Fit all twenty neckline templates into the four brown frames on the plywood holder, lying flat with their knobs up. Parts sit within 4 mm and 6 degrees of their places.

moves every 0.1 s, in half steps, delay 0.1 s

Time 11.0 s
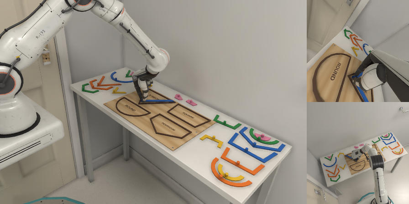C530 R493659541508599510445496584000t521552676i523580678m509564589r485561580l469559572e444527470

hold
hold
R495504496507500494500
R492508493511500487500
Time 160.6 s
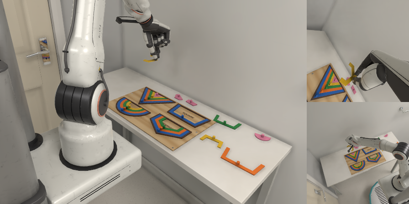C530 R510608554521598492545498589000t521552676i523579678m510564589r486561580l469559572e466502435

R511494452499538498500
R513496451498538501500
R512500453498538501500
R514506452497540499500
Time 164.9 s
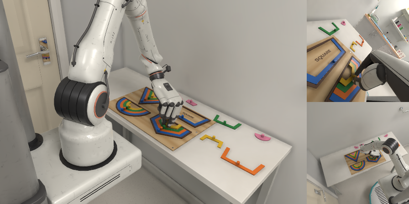C530 R523660487489598486570498429000t521552676i523579678m510564589r486561580l469559572e479516456

R500500500491500508500
R504500502489500512500
R506502501491500511500
R503502501494500506500
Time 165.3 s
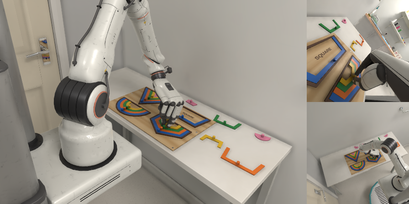C530 R522661487483596480570497429000t521552676i523579678m510564589r486561580l469559572e481519458

hold
R501498497
hold
hold
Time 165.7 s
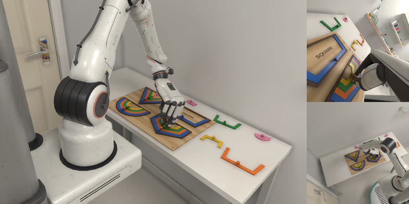C530 R523661487481595477570497429000t521552676i523579678m510564589r486561580l469559572e482521460

Rt502507498i501493498
Rt501502499i501498499
R499496498t500499500i500501500
Rt500499500
R501498497t500498500i500502500
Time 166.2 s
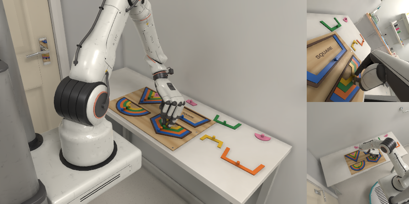C530 R523661487481595477570497429000t521551676i523581678m510564589r486561580l469559572e482521459

Rt500498500i500502500
Rt500496500i499505500m500499502r500499502l500499502
Rt500497500m500501505r500498506
Rm499498509r500498505l501497507
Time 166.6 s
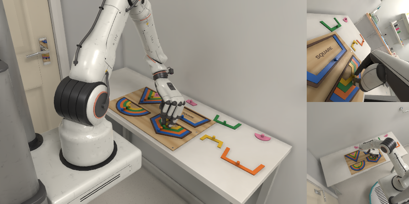C530 R523661487481595477570497429003t521549677i523583678m510564590r486560580l469559573e482520459

Rm499499505r500498509l501499504
R499496498m500497507l501498507
R501480497500498500500m500498506r500499506l501499506
R501462494500492500500l501498504
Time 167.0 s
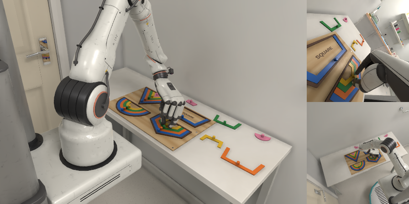C530 R523661487481595477570497429006t521547676i522586678m509562598r486557590l469557580e482520459

R508454487502480499500m500501503r500500502l500500502
R518454481503468498500m500501502l500500501
R525458476505464497500m500501502
R526464473505464497500
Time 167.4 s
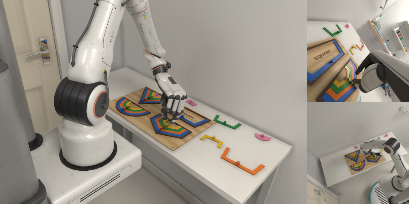C530 R525652485485596476580498440005t521547676i522586678m509561604r486557593l470555584e479513452

R526468473505464497500
R526470473505462497500
R526472473505464497500
R526472471505462497500
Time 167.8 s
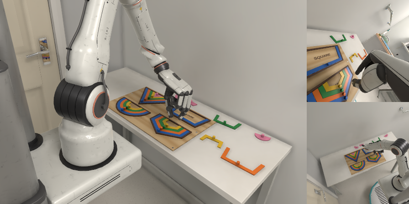C530 R531645480493597477594499465006t521547676i522586678m509561605r486557594l470555584e474505439

R526474471505462497500
R527476472506464498500
R527480472506464498500
R529480471506464498500
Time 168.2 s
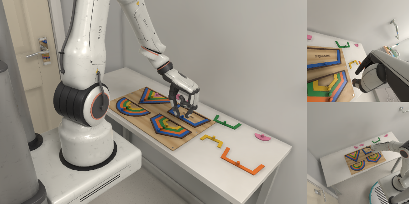C530 R538640474500598480600499493006t521547676i522586678m509561605r486557594l470555584e470499424

R528480470506464498500
R527482472506464498500
R529484471507462500500
R527486472506464501500
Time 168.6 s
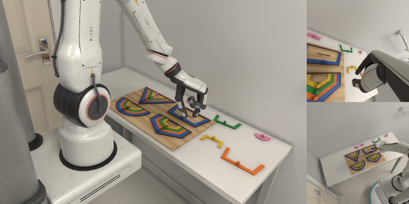C530 R544636469505599485598499522006t521547676i522586678m509561605r486557594l470555584e465496412

R529488471506464501500
R528492474506466501500
R523492477506472501500
R515496483503480501500
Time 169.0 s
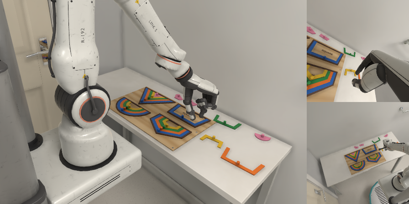C530 R550634464506599490588499548006t521547676i522586678m509561605r486557594l470555584e462496406

R511496488503486501500
R510496493502492499500
hold
R502496499500500500500
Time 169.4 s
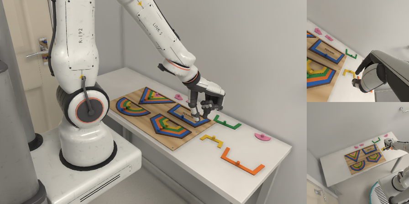C530 R553634461507600493581498558006t521547676i522586678m509561605r486557594l470555584e463496405

hold
hold
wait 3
R500500500
hold
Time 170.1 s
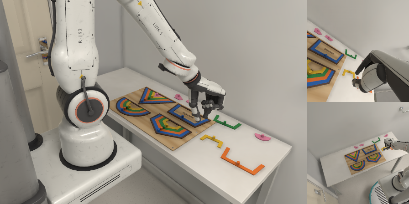C530 R554633461507600493581498558006t521547676i522586678m509561605r486557594l470555584e462496405

hold
hold
R512498490502490499500
R523498480503478501500
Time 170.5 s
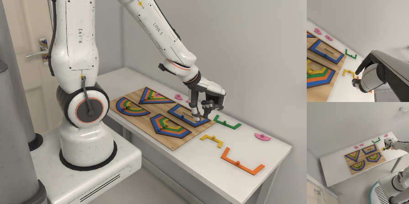C530 R554634461507600493581498559006t521547676i522586678m509561605r486557594l470555584e463496405

R528500474502470503500
R529502471503466505500
R532502469503464505500
R536502467503462505500
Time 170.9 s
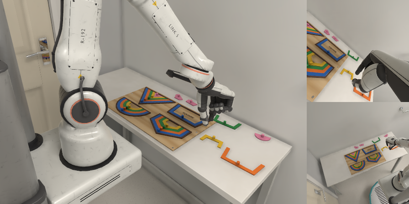C530 R560634456506600497564498576006t521547676i522586678m509561605r486557594l470555584e468496406

R532504469503464505500
R533506471502466506500
R533508471501464504500
R532510472501464504500
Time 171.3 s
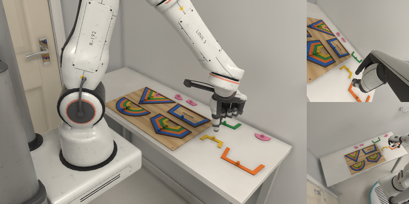C530 R568635450503600500540499591006t521547676i522586678m509561605r486557594l470555584e482499406

R532512472502464506500
R531514475502466506500
R531516475501466504500
R530518473499464506500
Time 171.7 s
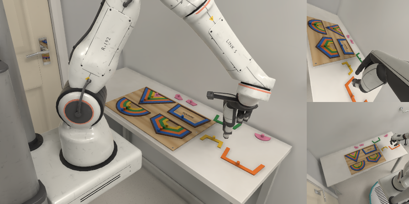C530 R574638444498600502514498599006t521547676i522586678m509561605r486557594l470555584e497505405

R529520476499464506500
R528522477499464506500
R524524479499464506500
R526526481499464506500
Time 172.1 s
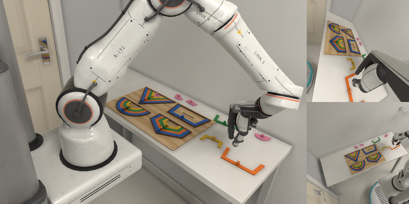C530 R581643438494600500485499599006t521547676i522586678m509561605r486557594l470555584e512514404

R522530483496464505500
R519532485496464505500
R517534489498464504500
R512538490497464502500
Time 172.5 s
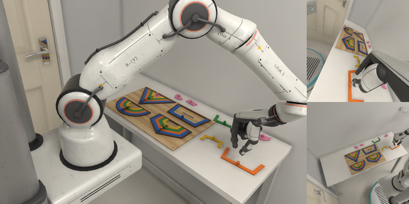C530 R586650434490599497458499591006t521547676i522586678m509561605r486557594l470555584e524526405

R507536493495468503500
R503532498495472503500
R500522500498480501500
R497510499
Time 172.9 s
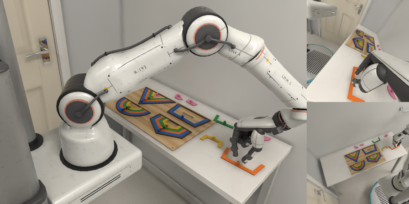C530 R588658433489599492438499579006t521547676i522586678m509561605r486557594l470555584e533537408

hold
hold
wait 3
R497496499
hold
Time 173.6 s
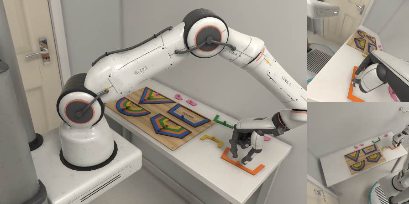C530 R588658433489599492437499578006t521547676i522586678m509561605r486557594l470555584e534538408

hold
R498500501
R497510499
R497518499
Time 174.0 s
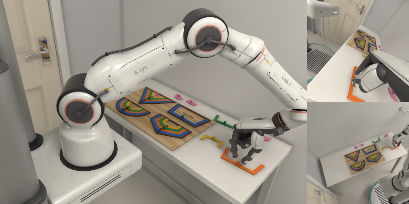C530 R588659433489599492437499578006t521547676i522586678m509561605r486557594l470555584e534538408

R497520499
R497516499
R497508499
hold
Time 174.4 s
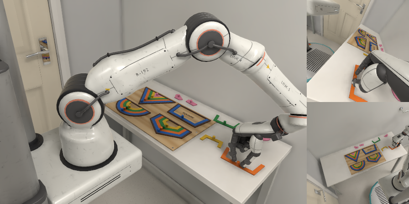C530 R587663433489599492437499578006t521547676i522586678m509561605r486557594l470555584e535540408

hold
Rt500502500i500496500
Rt500505500i501494500
Ri501494500
Rt500504500i501494500
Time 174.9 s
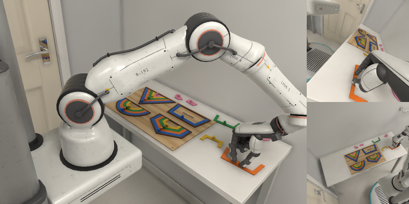C530 R587663433489599492437499578002t521549677i522583679m509561605r486557594l470555584e535541408

Rt500500499i500498499
Rt500504499i500495498m500500499r500500499l500500499
Rt501508498i501492497m500500496r500500496l501501497
Rt501510497i502491497m500500495l501501496
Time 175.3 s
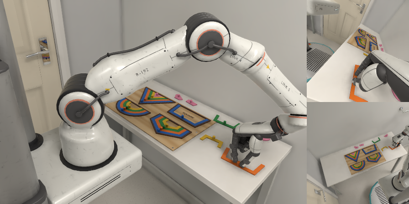C530 R587663433489599492437499578000t521550676i523580678m509561605r486557593l470555584e535541408

R497496499m500500495r500500496l501501496
R497480499t501510497i502490497m500500495r500500496l501501496
R495462503i501490497m500500496r500500496
R484450527m500500496r500501496l500501497
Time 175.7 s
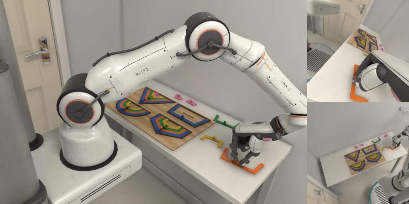C530 R587661433489599492437499578000t521552676i524579678m509562598r486557588l470557579e534540408

R469452554502502499500m500500496r500501496l500501497
R454466576502504499500m500500496r499501496l500501497
R449482586502504499500m500500496r499501496l500501497
R445492594503504498500
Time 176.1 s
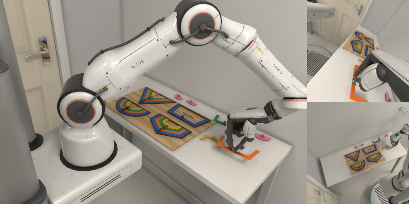C530 R582652443490599493438500579000t521552676i523579678m509562593r486558583l470558575e528531412

R444496597504504499500m500501498r500502498l500501498
R443498595506504498500
R446498596506506498500m500502498r500502499
R446498593
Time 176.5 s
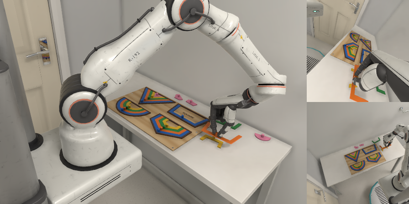C530 R570652465491599495440499580000t521552676i523579678m510563590r486560580l469559572e521525421

R446498593506504498500
R443498595506504498500
R446498593505506497500
R448502595
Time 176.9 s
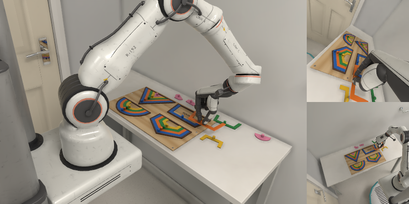C530 R558651485493600497443498582000t521552676i523579678m510564589r486561579l469560572e515521429

R447504590506504498500
R455512580506504498500
R467522558506504498500
R482528534
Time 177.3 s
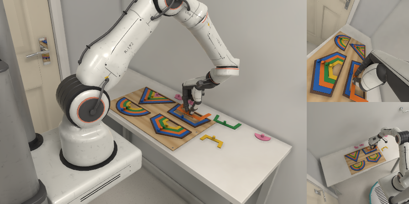C530 R547653505494600499446498584000t521552676i523579678m510564589r486561579l469560572e510521437

R496528508
R501518497
R501506497
hold
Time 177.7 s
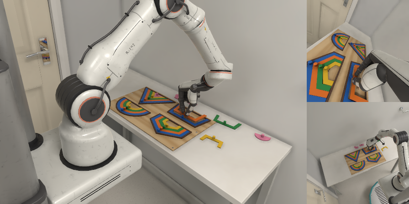C530 R545659510494600500446497584000t521552676i523579678m510564589r486561579l469560572e511524440

hold
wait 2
R501500497
hold
hold
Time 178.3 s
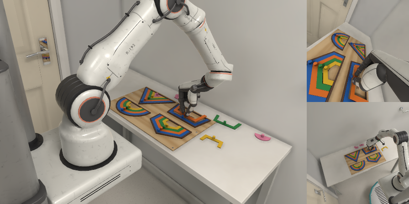C530 R545659510494600501447496584000t521552676i523579678m510564589r486561579l469560572e511524440

hold
R499502498501500502500
R499504498
R499506498
R499504498500502500500
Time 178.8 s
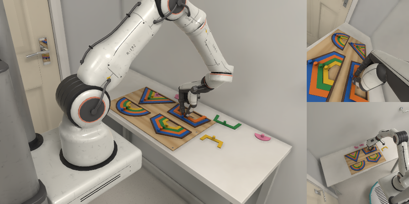C530 R545660510494600501446496584000t521552676i523579678m510564589r486561579l469560572e512525440

R498502497499502503500
R498500497498500504500
R500500500494500506500
R501500502491500508500
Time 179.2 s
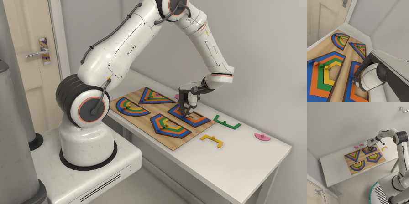C530 R545661509491600500447496585000t521552676i523579678m510564589r486561579l469560572e512525441

R501502502491500508500
R503500501494500506500
hold
R499498498
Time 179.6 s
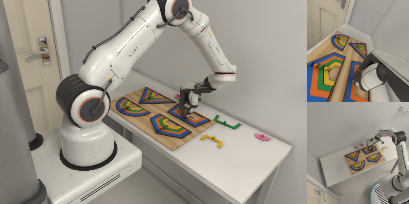C530 R545661509486599494447497585000t521552676i523579678m510564589r486561579l469560572e514529443

R499498498500500500500
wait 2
Rt501507498i501493498
Rt500502499i500498499
Rt500499500i500501500
Rt500499500i500501500
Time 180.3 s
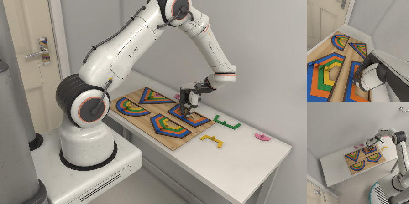C530 R545661509486599494447497585000t521551676i523580678m510564589r486561579l469560572e515529443

Rt500498500i500502500
Rt500498500i499502500
Rt500496500i499504500
Rt500498500i499505500m500500503r500499502l500499502
Rm500498507r500499505l500498505
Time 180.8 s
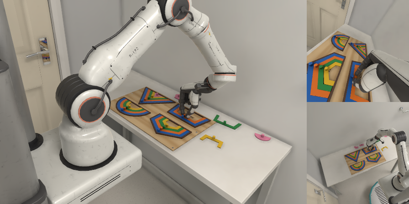C530 R545661509486599494447497585005t521547676i522583678m510564589r486561580l469559572e515529443

Ri500502500m499498511r500498505l501496506
R499494498m499499505r500498509l501498507
R499482498m500500503
R503470498m500500503r500499506l500501504
